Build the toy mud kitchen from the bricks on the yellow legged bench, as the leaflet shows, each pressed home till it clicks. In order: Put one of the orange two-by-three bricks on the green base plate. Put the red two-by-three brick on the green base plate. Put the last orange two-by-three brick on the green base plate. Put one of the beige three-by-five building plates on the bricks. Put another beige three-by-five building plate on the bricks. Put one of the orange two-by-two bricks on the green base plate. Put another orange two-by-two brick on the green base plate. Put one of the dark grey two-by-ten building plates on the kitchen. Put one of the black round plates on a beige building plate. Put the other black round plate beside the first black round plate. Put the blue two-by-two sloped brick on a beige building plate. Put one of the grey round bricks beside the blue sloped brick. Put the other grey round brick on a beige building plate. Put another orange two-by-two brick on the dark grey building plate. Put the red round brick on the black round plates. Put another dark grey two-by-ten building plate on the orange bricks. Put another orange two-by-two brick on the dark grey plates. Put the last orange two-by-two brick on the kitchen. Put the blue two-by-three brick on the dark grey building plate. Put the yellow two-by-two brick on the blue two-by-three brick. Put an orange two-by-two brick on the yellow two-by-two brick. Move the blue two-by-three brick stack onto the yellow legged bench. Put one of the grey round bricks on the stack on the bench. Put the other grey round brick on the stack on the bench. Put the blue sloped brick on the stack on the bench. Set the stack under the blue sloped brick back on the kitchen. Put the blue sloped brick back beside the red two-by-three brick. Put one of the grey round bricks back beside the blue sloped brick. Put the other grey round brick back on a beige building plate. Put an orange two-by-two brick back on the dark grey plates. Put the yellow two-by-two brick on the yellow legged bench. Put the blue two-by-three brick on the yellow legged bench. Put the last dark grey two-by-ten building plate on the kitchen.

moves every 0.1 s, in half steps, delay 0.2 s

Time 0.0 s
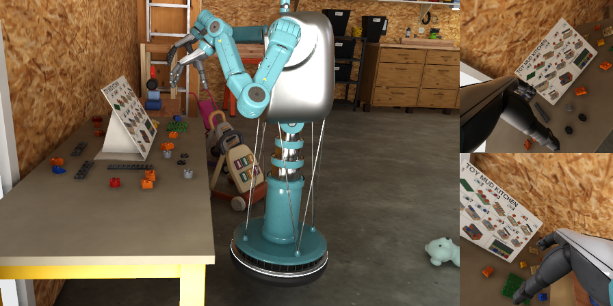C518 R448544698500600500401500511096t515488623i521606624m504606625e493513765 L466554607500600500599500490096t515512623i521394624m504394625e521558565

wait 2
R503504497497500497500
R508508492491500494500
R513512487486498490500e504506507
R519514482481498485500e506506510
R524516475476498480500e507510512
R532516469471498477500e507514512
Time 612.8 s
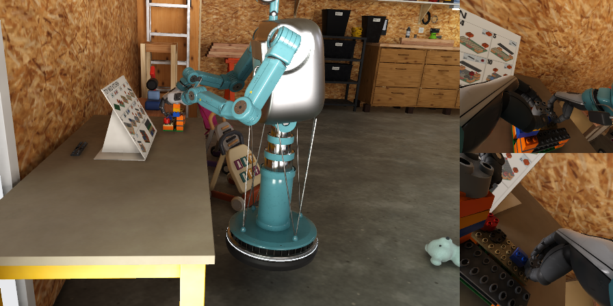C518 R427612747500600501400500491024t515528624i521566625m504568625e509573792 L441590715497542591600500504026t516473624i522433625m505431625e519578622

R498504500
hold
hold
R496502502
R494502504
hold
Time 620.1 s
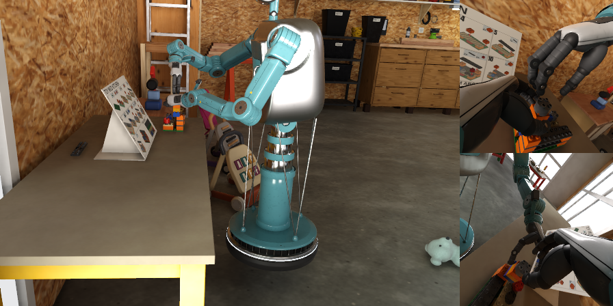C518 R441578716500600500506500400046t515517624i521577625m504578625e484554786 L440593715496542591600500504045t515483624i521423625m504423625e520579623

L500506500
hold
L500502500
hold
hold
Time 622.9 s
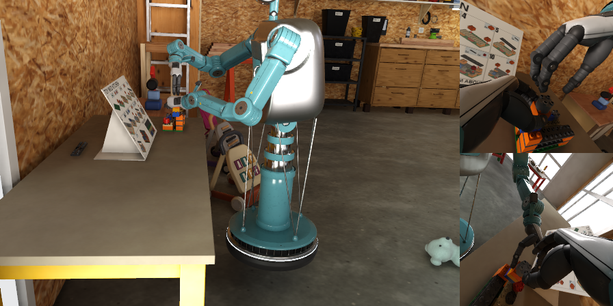C518 R441578716500600500506500400046t515517624i521577625m504578625e484554786 L440594714495542591600500505026t515473624i521432625m504431625e520579623

R502532500500502504500
R502528500 L500508500
R500520500
R500514500
R500510500500500502500
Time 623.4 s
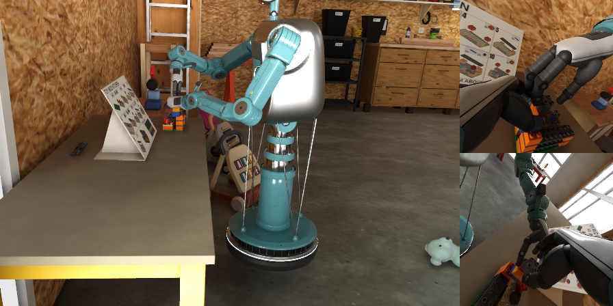C518 R441586716498600500505500400046t515517624i521577625m504578625e487557787 L440595714495542591600500505026t516473624i522432625m504431625e520579623

R500508500
hold
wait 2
R498500498500502500500t500502500
R496500498t501507500i500497500m500499500
Rt500503500i500498500
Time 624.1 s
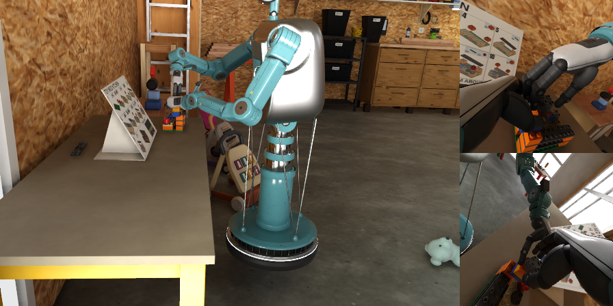C518 R441588716497600500505500400046t515517624i521577625m504578625e488558787 L440595714495542591600500505026t516473624i522432625m504431625e520579623

Rt500503500i500496500m500496500
hold
Rm500496500
Rt500508499i500496499m500499500
Rt500500501i500500501
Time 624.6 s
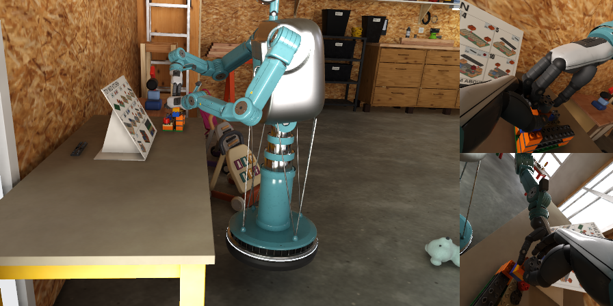C518 R441588716497600500504500400038t515521624i521573625m504574625e487558787 L440595714495542591600500505026t516473624i522432625m504431625e520579623

Rt500503500i500497500m500499500
Rt500497501i500500501m500498501
Rt500502500i500499500m500500501
Rt500507499i500496499m500499500
Rt501517496i500490498m500496499
Rt502524493i499485496m500492498
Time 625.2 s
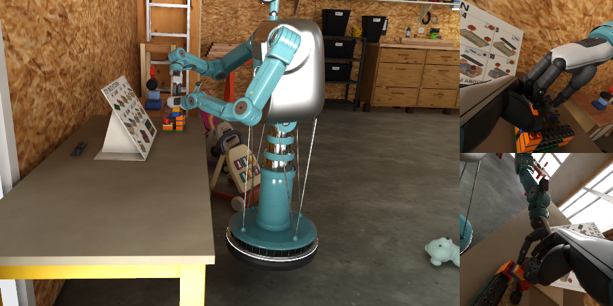C518 R441588716497600500504500400033t515524625i521570625m504572625e487558787 L440595714495542591600500505026t516473624i522432625m504431625e520579623

R500500498t502525492i499486496m500492498
Rt503525492i499484495m500493498
L502508502
hold
Rt503525491
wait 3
R500498498 L502510502
R500496498
R500494496 L502512502
R500492496 L502514502
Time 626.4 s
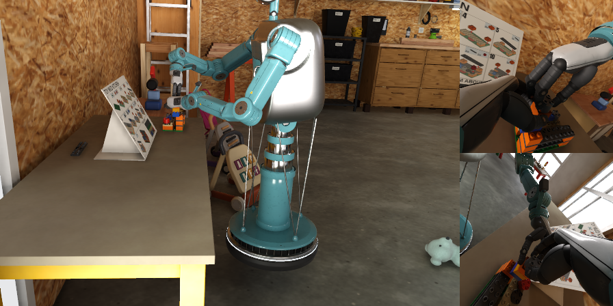C518 R441588716497600500504500400024t515528624i521566625m504568625e487558787 L440595714495542591600501505026t516473624i522432625m504431625e520579623

R500488496 L502516502
R500486496
R500484496
R500484498
R500486498 Lt499477492i498516495m501507497
hold
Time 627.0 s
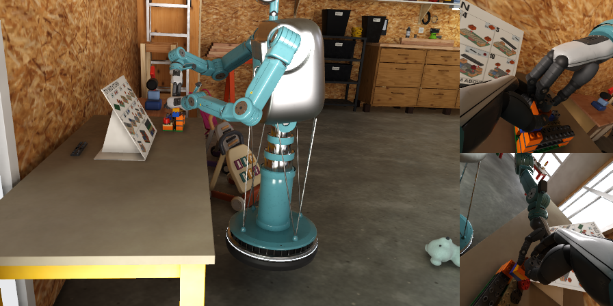C518 R441586716497600501504501400024t515529624i521566625m504568625e487557787 L440595714495541591600501505026t517473624i522432625m504431625e520579623

hold
R500500500
hold
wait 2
R498496500t503522493i499485496m501494498
R498492500t502521493i499486496
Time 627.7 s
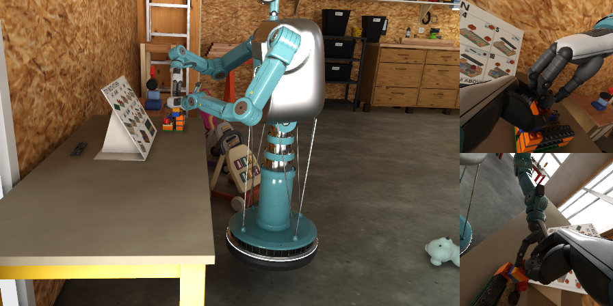C518 R441584716497600500504500400024t515529624i521567625m504568625e487557787 L440595714495541591600501505026t517472624i521432625m505431624e520579623

R498490500t502520494m501495498
R500492500t502519494i499486496
Ri500487496
Rt502518494
R498500502 Lt498478493m500507498
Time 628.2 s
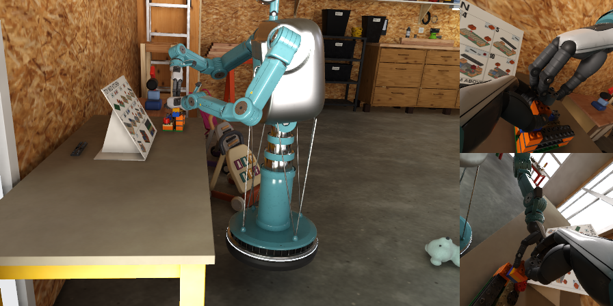C518 R441583715497600500505500400024t515529624i521567625m504569625e486556787 L440595714495541591600501505026t517472624i521432625m505431624e520579623

hold
hold
hold
R498486500500506500500 L502512500
R496472504498516500500
R483474519498536500500 L502510500
